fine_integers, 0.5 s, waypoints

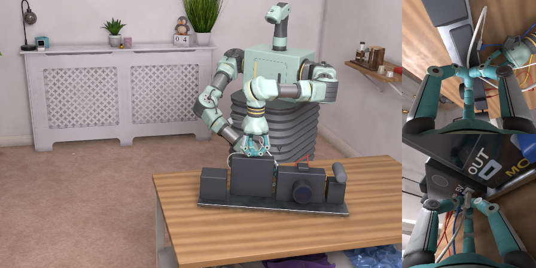R 523 294 43, 50 86 -13, -9 -10 -99, 2, tips 0 -18 144, 4 2 147, -5 2 147. L 622 225 174, 0 0 -100, -71 -71 0, 0, tips 0 8 133, 6 -4 133, -6 -4 133. Base. Camera 1995 964 854, -76 -54 -36, -58 81 2
52291,29360,4342,-16468,4734,-3720,246,0,-1752,14393,393,249,14652,-500,232,14659,62217,22452,17352,29010,-12018,-32,0,0,752,13292,593,-382,13276,-636,-383,13301,0,0,0

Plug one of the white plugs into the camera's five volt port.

52268,30081,4342,-16433,4600,-3644,4920,0,1385,12253,-3622,-2065,9825,3624,-2040,9794,62111,22496,17239,28989,-11894,158,1214,0,-849,11950,-1415,863,11251,1520,819,11125,-57,45,2
